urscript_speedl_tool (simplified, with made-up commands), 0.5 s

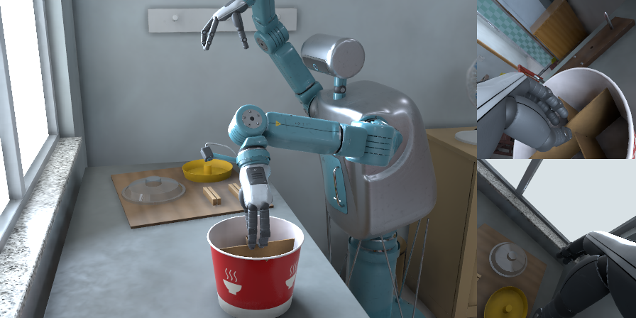R -37 145 1544, 0 100 0, -98 0 -20, 96, tips 15 -12 123, 21 106 124, 4 106 125. L 31 442 881, 2 100 -2, -23 2 97, 13, tips 15 -33 124, 24 -61 125, 6 -61 125. Base. Camera 574, 0 31 95, 100 0 0

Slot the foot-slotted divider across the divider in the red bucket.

right: speedl(in_tool([0.000, 0.000, 0.000, 0.00, 0.00, 0.00]), a=5)
right: rq_move(0)
right: set_thumb([0.000, 0.000, 0.000])
right: set_index([0.000, 0.000, 0.000])
right: set_middle([0.000, 0.000, 0.000])
left: speedl(in_tool([-0.016, 0.025, 0.040, -0.05, 0.03, -0.11]), a=5)
left: rq_move(220)
left: set_thumb([0.000, 0.000, 0.000])
left: set_index([0.000, 0.000, 0.000])
left: set_middle([0.000, 0.000, 0.000])
set_base([0.000, 0.000, 0.000])
